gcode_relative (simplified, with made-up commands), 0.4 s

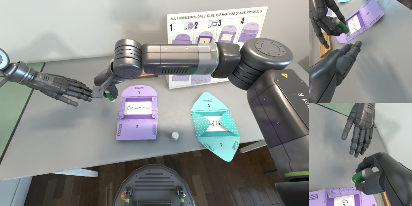R 432 167 95, -2 2 -100, 47 88 1, 16, tips 12 37 124, 24 67 125, 4 68 124, -16 136 106, -36 119 90. L 415 352 71, -3 16 -99, -20 97 17, 28, tips 58 -103 74, 27 -142 99, 4 -149 106, -18 -142 99, -41 -119 89. Base. Head 0 49. Camera 148 3 493, 53 0 -85, 0 -100 0

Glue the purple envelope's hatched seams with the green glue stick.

T1 G91 G1 X1.6 Y1.6 Z-1.0 A0.0 B0.0 C0.0 S1.4
T2 G91 G1 X1.5 Y1.6 Z-1.4 A0.0 B0.0 C0.0 S29.6
T2 M100 (middle) 0.1 -1.3 -1.2
T2 M100 (ring) -0.1 -1.4 -0.6
T2 M100 (little) 1.2 -3.1 -3.2
M100 (base) -14.6 -22.5 2.1
